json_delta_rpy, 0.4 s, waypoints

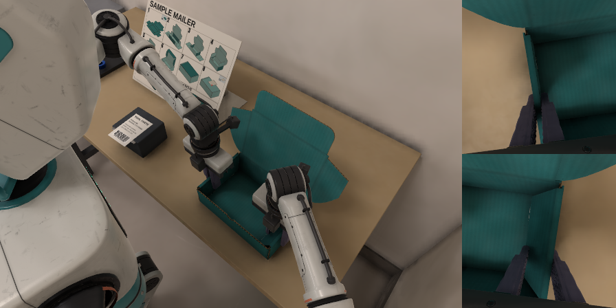R 444 -173 40, 9 1 -100, 14 -99 0, 36. L 413 52 41, 9 2 -100, 14 -99 0, 9. Base. Camera 144 -365 790, 39 49 -78, 78 -62 0

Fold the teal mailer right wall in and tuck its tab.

{"right": {"position": {"x": 1.5, "y": -13.3, "z": -8.9}, "rotation": {"roll": 0.0, "pitch": -0.1, "yaw": 0.1}, "grip": 0.11}, "left": {"position": {"x": 0.0, "y": 0.2, "z": -0.9}, "rotation": {"roll": -0.3, "pitch": -0.1, "yaw": -0.4}, "grip": 0.00}, "base": {"forward": -0.1, "left": 0.2, "turn_left": 0.0}}
